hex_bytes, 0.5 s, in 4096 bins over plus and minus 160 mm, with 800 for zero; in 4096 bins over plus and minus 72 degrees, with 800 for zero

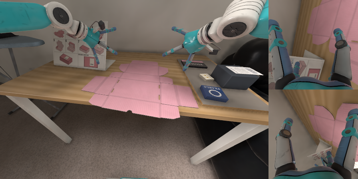R 206 132 448, -25 58 77, -91 13 -39, 126, tips 0 -73 123, 96 0 108, 0 72 123, -96 0 108. L -142 135 511, 53 61 59, 66 14 -74, 126, tips 0 73 123, 96 0 109, 0 -73 123, -96 0 109. Base. Head 2 40. Camera 1035, 0 64 77, 100 0 0

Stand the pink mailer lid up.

85985E8227F983D7D9000800800800800800800800800800800800800800800800800800800000800800800800800800800800800800800800800800800800800
